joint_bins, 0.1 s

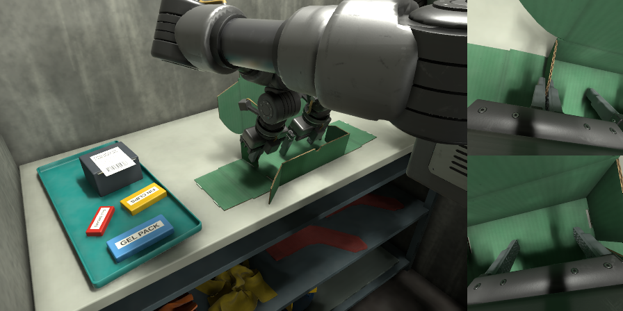R joints 91 -4 -125 88 -55 -23 0, 559 -8 18, 42 2 -91, 6 -100 0, 100. L joints 89 18 -117 106 -63 -35 -2, 552 151 40, 46 2 -89, 5 -100 0, 3. Torso joints 789. Base. Camera -78 560 523, 74 -40 -54, -50 -86 -4

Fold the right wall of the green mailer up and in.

128 128 128 128 128 128 128 233 128 128 128 128 128 128 128 8 128 128 128 128
